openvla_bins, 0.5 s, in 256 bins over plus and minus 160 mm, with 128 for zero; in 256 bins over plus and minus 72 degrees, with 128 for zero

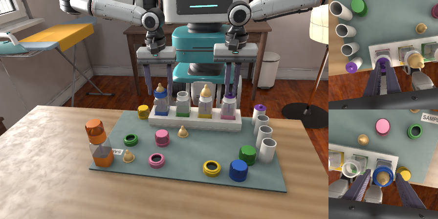R -15 -69 847, 7 83 56, -98 -3 18, 65. L 234 -64 789, 7 83 56, -98 -6 21, 12. Base. Camera 558, -7 -83 -56

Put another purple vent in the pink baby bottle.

128 128 128 122 59 82 130 128 128 128 128 128 128 0 128 128 128
